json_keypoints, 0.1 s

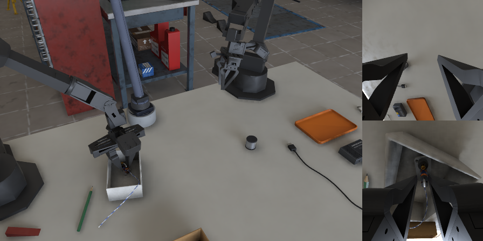R 197 -163 847, 20 2 -98, -1 100 1, 18. L 177 209 982, 10 -28 -96, -81 54 -24, 51. Camera 775 -370 1482, -64 45 -62, 57 82 0
{"right": {"points": [172.4, -164.7, 964.8, 197.1, -181.8, 847.0, 196.7, -143.6, 847.6]}, "left": {"points": [165.0, 241.6, 1096.5, 148.4, 227.6, 973.3, 205.5, 189.5, 990.2]}}

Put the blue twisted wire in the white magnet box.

{"right": {"points": [169.9, -163.0, 986.3, 194.8, -180.8, 868.6, 194.3, -140.8, 869.2]}, "left": {"points": [165.2, 241.4, 1096.7, 148.6, 227.4, 973.5, 205.7, 189.3, 990.4]}}
